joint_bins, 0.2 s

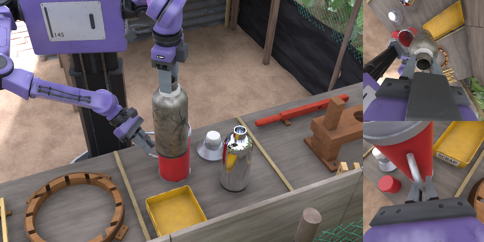R joints 77 -1 71 84 29 37 45, 452 239 109, 34 66 -67, 89 -46 0, 15. L joints 147 1 -11 60 39 -107 92, 582 311 475, 0 0 -100, 93 -37 0, 39. Torso joints 803. Camera 1413 300 1110, -73 4 -68, 6 100 -1

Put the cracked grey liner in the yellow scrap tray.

128 128 128 128 128 128 128 0 102 129 129 106 127 135 127 84 128
